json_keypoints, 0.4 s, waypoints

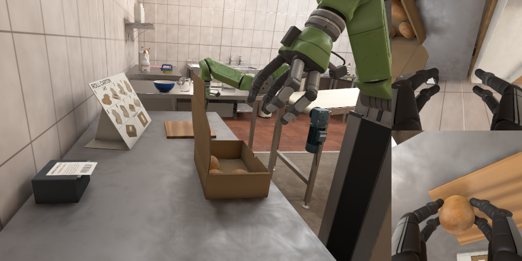R 486 -527 53, 8 -3 -100, 33 94 0, 48, tips 18 -32 147, 18 32 147, -18 33 147, -18 -33 147. L 505 324 302, 49 0 -87, 0 100 1, 66, tips 19 41 143, 18 -41 143, -18 -41 143, -18 41 143. Base. Camera 702 750 404, -14 -93 -33, -99 13 5
{"right": {"points": [477.0, -523.7, 172.6, 474.9, -559.1, 53.1, 497.2, -495.0, 53.0], "thumb": [18.2, -31.6, 146.8], "index": [18.4, 32.3, 146.9], "middle": [-18.4, 33.0, 146.7], "ring": [-18.4, -32.6, 146.7]}, "left": {"points": [446.3, 323.8, 406.6, 505.1, 367.5, 302.2, 505.1, 281.3, 301.7], "thumb": [18.7, 40.9, 142.8], "index": [18.4, -41.3, 142.6], "middle": [-18.4, -41.4, 142.9], "ring": [-18.4, 40.7, 143.0]}, "base": [0.0, 0.0, 0.000]}

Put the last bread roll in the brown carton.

{"right": {"points": [472.7, -449.7, 217.0, 469.8, -483.9, 97.3, 491.0, -421.3, 97.2], "thumb": [18.1, -30.8, 146.7], "index": [18.4, 31.2, 146.8], "middle": [-18.4, 31.0, 147.1], "ring": [-18.4, -31.5, 147.2]}, "left": {"points": [446.3, 325.3, 406.7, 504.7, 368.4, 301.9, 504.7, 282.3, 301.8], "thumb": [18.8, 41.0, 142.8], "index": [18.4, -41.5, 142.5], "middle": [-18.4, -41.2, 142.9], "ring": [-18.4, 40.6, 143.1]}, "base": [-0.4, 0.2, 0.000]}
